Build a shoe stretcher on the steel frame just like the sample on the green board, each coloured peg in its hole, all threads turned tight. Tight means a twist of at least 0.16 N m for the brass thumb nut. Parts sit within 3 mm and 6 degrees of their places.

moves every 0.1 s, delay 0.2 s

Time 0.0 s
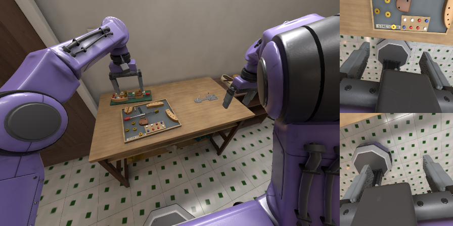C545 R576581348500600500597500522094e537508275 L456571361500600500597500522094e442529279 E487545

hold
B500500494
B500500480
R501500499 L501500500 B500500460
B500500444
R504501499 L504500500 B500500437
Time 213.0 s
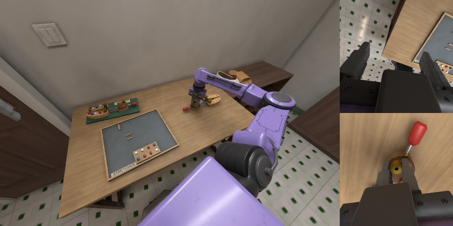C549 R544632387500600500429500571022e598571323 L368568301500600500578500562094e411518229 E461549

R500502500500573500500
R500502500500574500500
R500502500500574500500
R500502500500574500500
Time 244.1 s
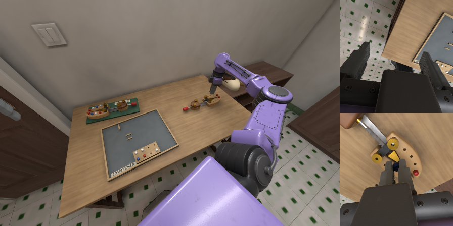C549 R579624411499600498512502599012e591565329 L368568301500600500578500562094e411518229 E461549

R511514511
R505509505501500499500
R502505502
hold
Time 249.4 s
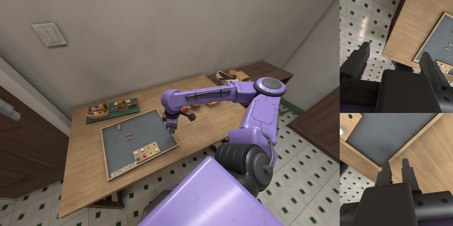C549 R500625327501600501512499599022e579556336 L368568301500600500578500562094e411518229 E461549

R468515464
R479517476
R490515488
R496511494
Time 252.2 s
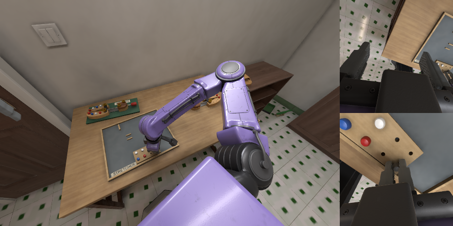C549 R484636310500600500513500599012e556552342 L368568301500600500578500562094e411518229 E461549

R537457533500522500500e566502480
R550471545500529500500e577520474
R559487553500533499500e581539469
R562496556500536499500
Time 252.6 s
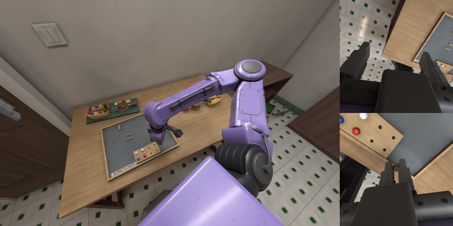C549 R494623319499600500533500594012e575552337 L368568301500600500578500562094e411518229 E461549

R563500557500537498500
R563501556500539498500
R563501556500540498500e539551460
R563501557500541499500
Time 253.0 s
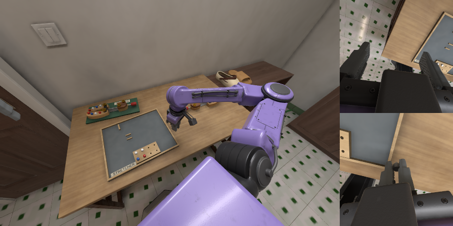C549 R514621337499600500568501574012e597570324 L368568301500600500578500562094e411518229 E461549

R564501557500541499500
R564501557500542499500
R565501557500542498500
R564501557500542498500
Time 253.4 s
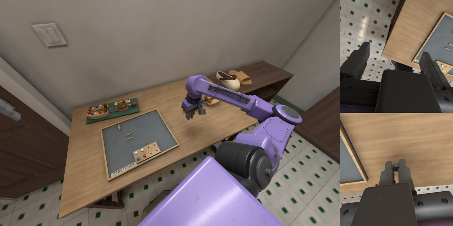C549 R534622356499600500593501536012e605582313 L368568301500600500578500562094e411518229 E461549

R564500558500541499500
R564500558501540499500e499501501
R564500558501539499500
R564501557501538499500
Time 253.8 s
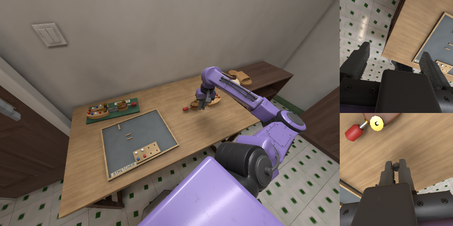C549 R554622374499600499600501491012e606583310 L368568301500600500578500562094e411518229 E461549

R564501557501536499500
R563502556501534499500
R557506552501530499500
R549510544501525498500
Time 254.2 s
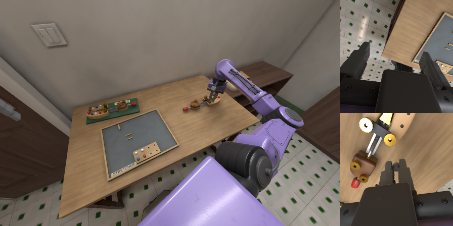C549 R575622392499600499587501452012e604579315 L368568301500600500578500562094e411518229 E461549

R535515532501516498500
R523517520
R511514510502503499500
R505510504
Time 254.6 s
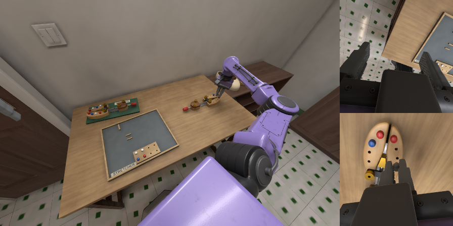C549 R588627404500600499575499433012e599573321 L368568301500600500578500562094e411518228 E461549

hold
hold
hold
hold
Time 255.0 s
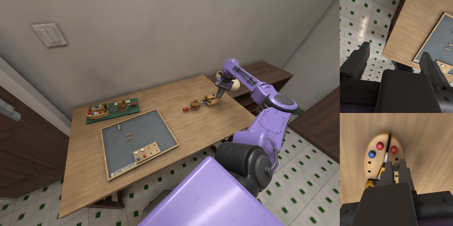C549 R589629405500600500574500433012e599573322 L368568301500600500578500562094e411518229 E461549

R500501500
R500503500
R500505500
R501507500
R501507500
R501507500
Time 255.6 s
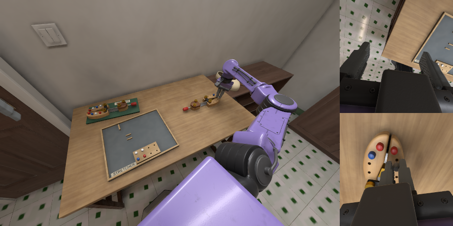C549 R589631405500600500574500433012e599573322 L368568301500600500578500562094e411518229 E461549

R500506500
R500506500
R500506500
R500506500
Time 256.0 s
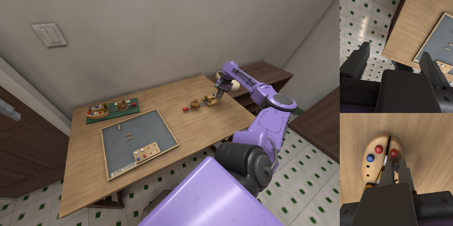C549 R590633405500600500574500433012e599573322 L368568301500600500578500562094e411518229 E461549

R500506500
R500506500
hold
R500503500
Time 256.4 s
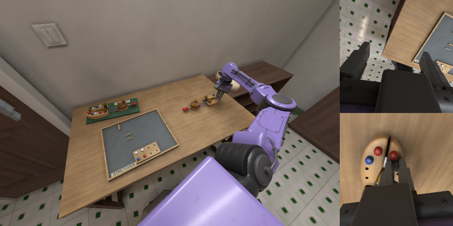C549 R590635405500600500574500433012e599573322 L368568301500600500578500562094e411518229 E461549

hold
hold
hold
R500501500500500500510
hold
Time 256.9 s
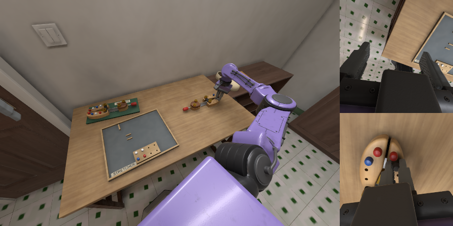C549 R590635405500600500574500433012e599573322 L368568301500600500578500562094e411518229 E461549

hold
hold
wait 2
R500490500
R498480498
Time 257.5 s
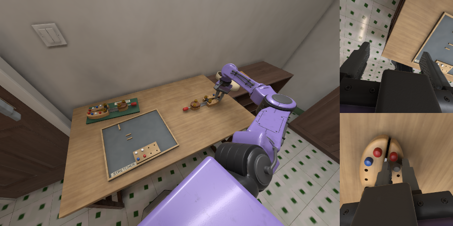C549 R590636405500600500574500433022e599573322 L368568301500600500578500562094e411518229 E461549

R489472492500496500500
R477472482499491500500
R461479469499482500500
R447487459499475500500
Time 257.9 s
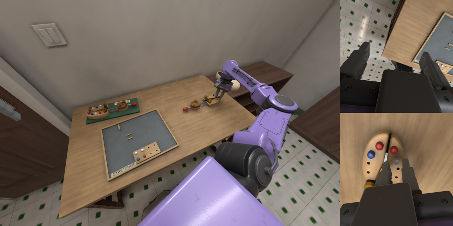C549 R587629403500600500576500435022e600574320 L368568301500600500578500562094e411518229 E461549

R438494452500468500500
R434498448500464500500
R433499447499461500500e505513490
R432500446499459500500
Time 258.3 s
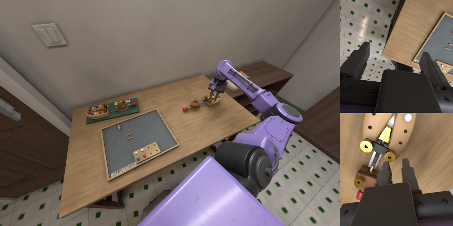C549 R569625390500600501593500462022e604580314 L368568301500600500578500562094e411518229 E461549

R432500447499458501500
R432500447499456501500
R432501446498456500500
R432501446498455500500
